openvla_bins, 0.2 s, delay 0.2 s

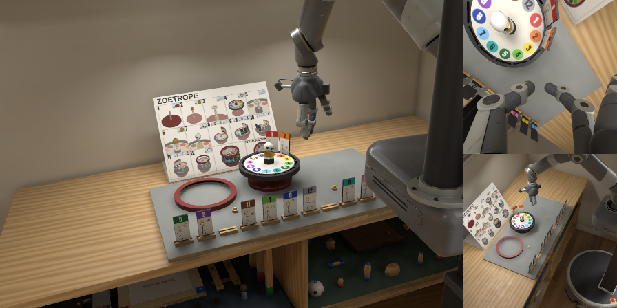R 240 -77 1321, 9 89 45, 46 -44 77, 17, tips 0 -21 175, 30 122 159, 0 19 178, -30 125 157. Base. Camera 1414, -7 -91 -40

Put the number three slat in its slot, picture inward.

159 136 104 128 100 116 28 128 128 128 128 128 128 128 128 128 128 128 128 128 128 128
